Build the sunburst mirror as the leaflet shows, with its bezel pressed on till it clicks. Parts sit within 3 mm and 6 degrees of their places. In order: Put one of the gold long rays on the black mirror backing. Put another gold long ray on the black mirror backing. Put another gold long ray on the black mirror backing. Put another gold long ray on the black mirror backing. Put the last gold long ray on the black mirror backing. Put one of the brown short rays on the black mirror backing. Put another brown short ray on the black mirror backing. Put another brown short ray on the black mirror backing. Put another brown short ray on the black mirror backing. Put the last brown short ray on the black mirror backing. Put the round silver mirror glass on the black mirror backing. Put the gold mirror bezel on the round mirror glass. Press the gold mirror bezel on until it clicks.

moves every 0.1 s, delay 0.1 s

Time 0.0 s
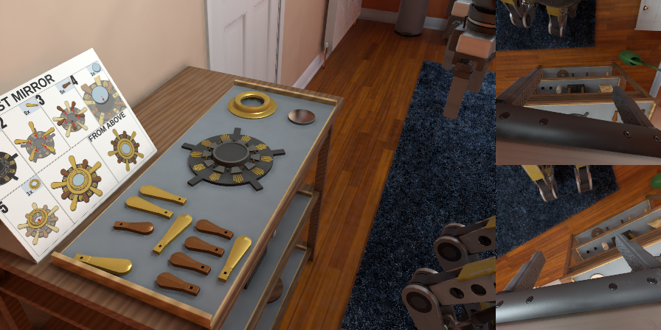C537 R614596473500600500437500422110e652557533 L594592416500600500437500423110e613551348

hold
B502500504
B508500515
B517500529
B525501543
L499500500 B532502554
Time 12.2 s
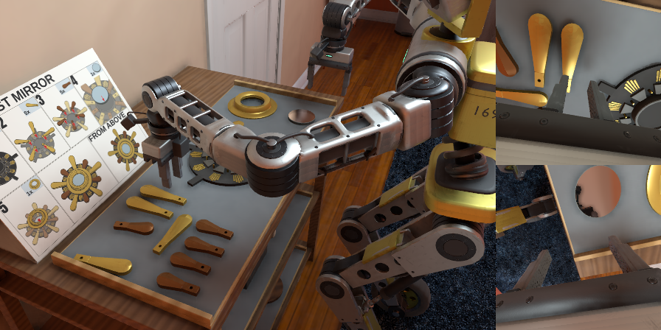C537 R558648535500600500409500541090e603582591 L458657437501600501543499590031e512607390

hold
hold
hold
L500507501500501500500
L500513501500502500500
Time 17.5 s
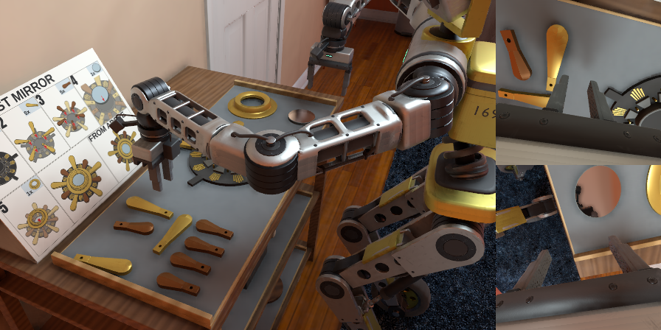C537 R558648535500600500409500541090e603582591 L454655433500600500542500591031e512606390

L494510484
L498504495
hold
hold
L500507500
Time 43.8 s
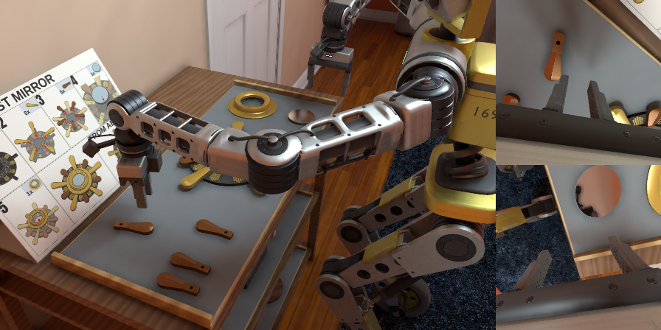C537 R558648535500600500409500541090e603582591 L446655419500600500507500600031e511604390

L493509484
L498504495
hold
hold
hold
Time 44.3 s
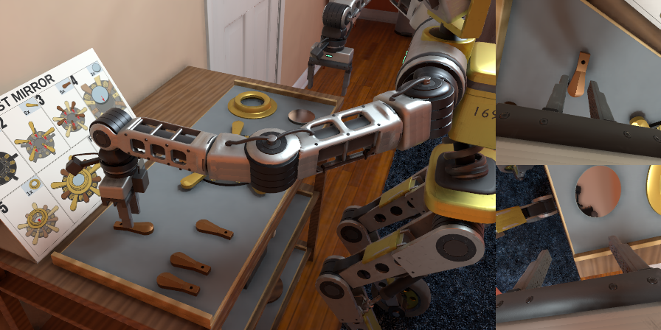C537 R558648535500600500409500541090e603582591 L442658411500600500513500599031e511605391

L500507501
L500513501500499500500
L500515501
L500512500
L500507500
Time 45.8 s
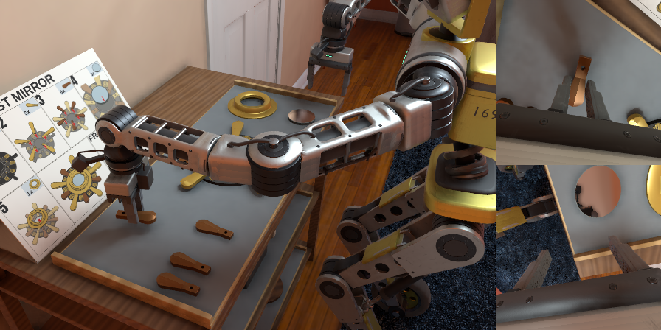C537 R558648535500600500409500541090e603582591 L445657414500600500513500599023e512605389

L549496536500506500500
L555500541500507499500
L555500542500507499500
L555500541500506499500
L555501541501506499500
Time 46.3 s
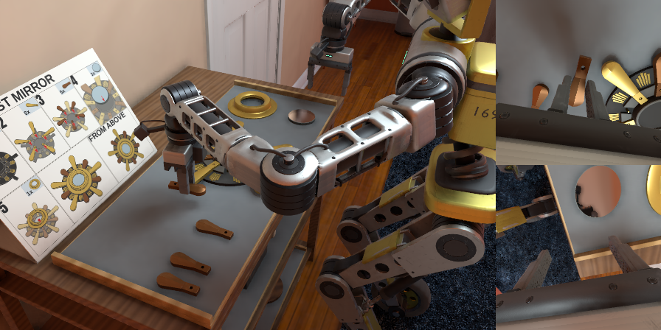C537 R558648535500600500409500541090e603582591 L471655434499600499524501597023e517606379

L555501542501507498500e495502509
L555500542500507498500
L555500542500506499500
L553502540500506500500
L543506532500505500500
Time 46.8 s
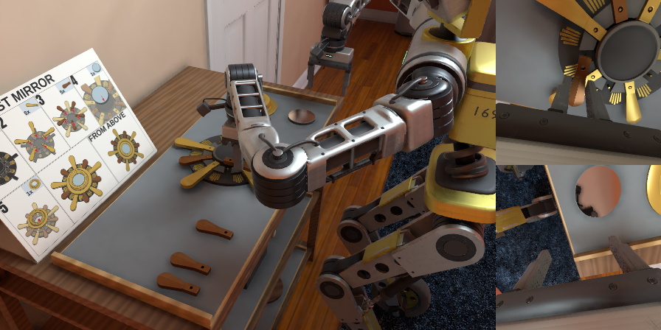C537 R558648535500600500409500541090e603582591 L500655456500600500535501594023e514608385

L531509524501504499500
L517507513
hold
L500500500500500500500
hold
L500501500
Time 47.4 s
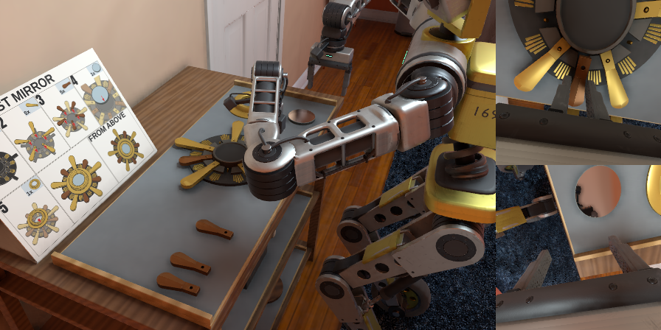C537 R558648535500600500409500541090e603582591 L511658465500600500539500592023e511612393

L500504500
L500508500
L499509500
L499508500
L500507500
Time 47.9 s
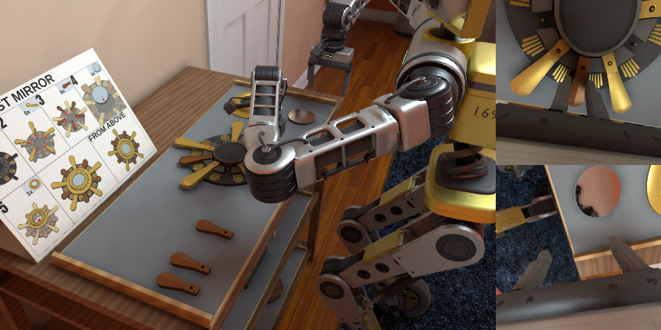C537 R558648535500600500409500541090e603582591 L511661465500600500539500592023e512613393

L500506500500499500510
L500503500500499500508
L500501500500500500500
hold
L500498500
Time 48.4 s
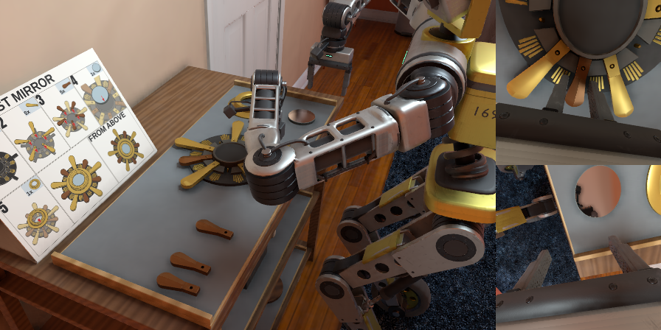C537 R558648535500600500409500541090e603582591 L511663465500600500539500592031e512614393

L500490500
L499481498
L494481488
L488486474
L481493458
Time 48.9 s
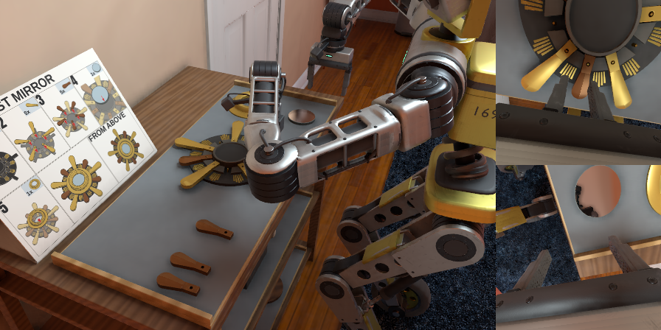C537 R558648535500600500409500541090e603582591 L509656461500600500539500592031e512611391

L475498447
L472500442
L471500441500499500500
L472500440
L472500440
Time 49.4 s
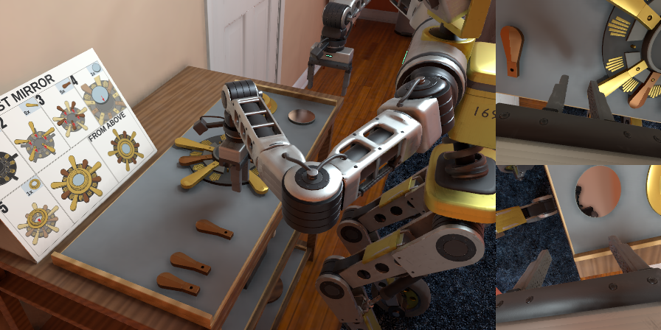C537 R558648535500600500409500541090e603582591 L496655432500600500538500592031e525605369

L472500441
L471500441
L472500441499499500500
L472500441
L472500441
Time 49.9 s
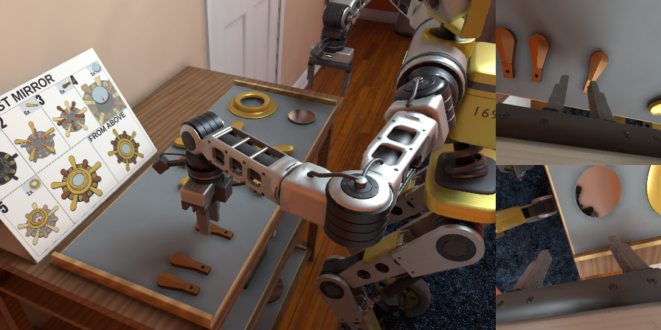C537 R558648535500600500409500541090e603582591 L482655400500600500537500593031e538600357

L473501442
L478507453
L484512467
L491510483
hold
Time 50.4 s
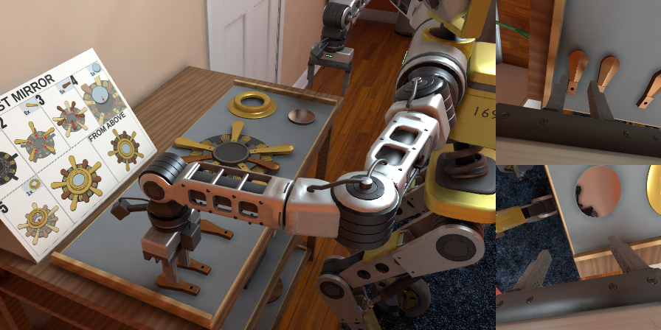C537 R558648535500600500409500541090e603582591 L470658375500600500537500593031e540599356

hold
hold
L500507501500499500500
L500513501
L500515501500499500500
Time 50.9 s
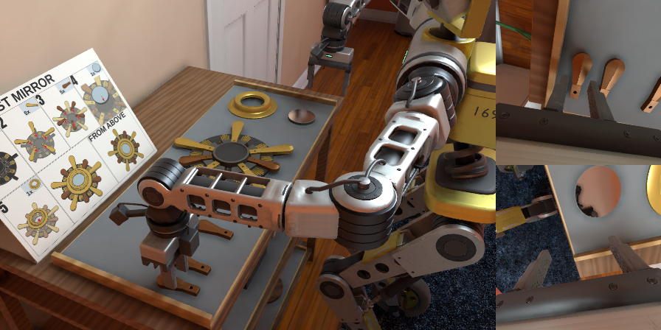C537 R558648535500600500409500541090e603582591 L470660375500600500537500593031e540600356

L500512500
L500508500
L500504500500500500469
hold
hold
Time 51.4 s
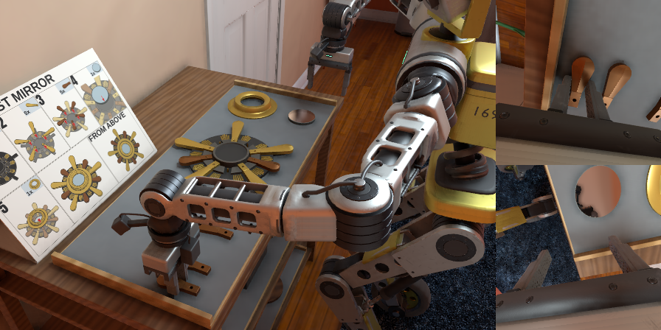C537 R558648535500600500409500541090e603582591 L470665375500600500536500593023e539601356

hold
L500498500
L500490500
L500480502500498500500
L503476513500491500500
L506479526500483500500
L510488541500472500500e496498502
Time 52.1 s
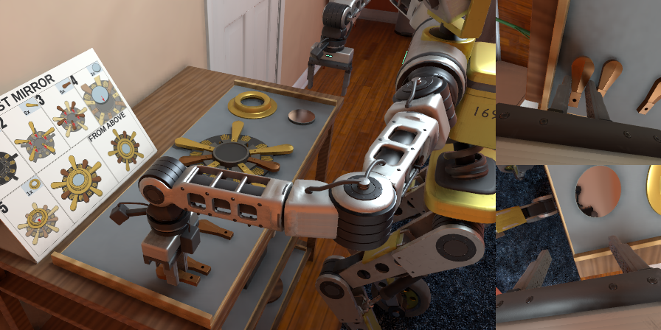C537 R558648535500600500409500541090e603582591 L471658377500600500531500595023e540600356

L514496553500463500500e491500506
L515500559500459500500e486503510
L515501559501459500500
L515500559501459500500
L516500559501458500500
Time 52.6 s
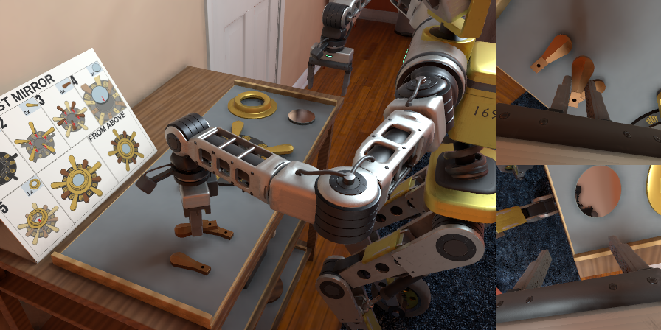C537 R558648535500600500409500541090e602582591 L477655404499600500467500594023e534600360

L515500559500458499500
L515500559500458499500
L515500559500458500500
L515501557501460500500
L512505546501467500500
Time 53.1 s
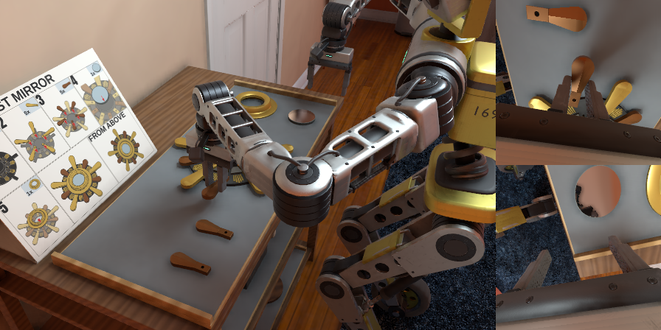C537 R558648535500600500409500541090e602582591 L485655436500600499411500545023e521606374

L508509533500476500500
L505507517500486500500
hold
L500500500
hold
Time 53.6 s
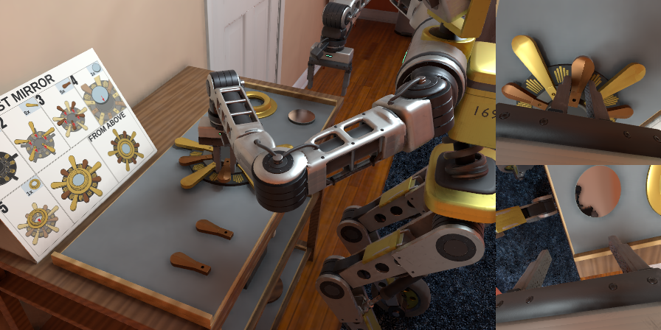C537 R558648535500600500409500541090e602582591 L489657452500600500400500509023e515610385

L500501500
L500505500
L500509500
L500510500
L500508500
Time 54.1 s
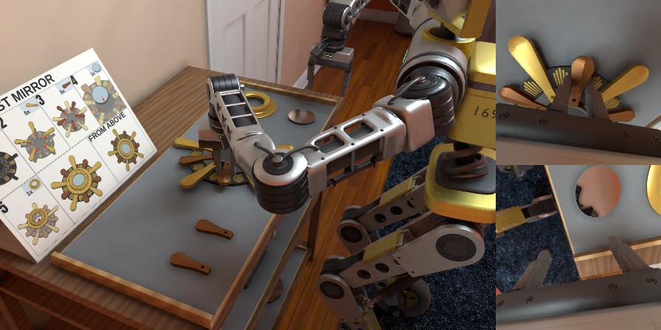C537 R558648535500600500409500541090e603582591 L488660452500600500400500509023e515611385

L500507500
L500506500500500500510
L500503500500500500508
hold
hold
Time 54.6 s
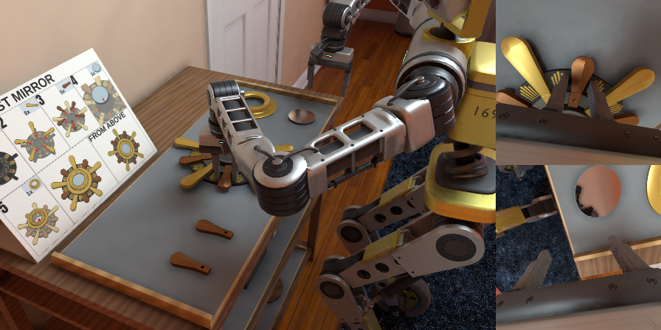C537 R558648535500600500409500541090e603582591 L488663451500600500400500509031e515612385

L500498500
L500490500
L499482499500501500500e498489499
L497481490500509500500
L495485478500518500500
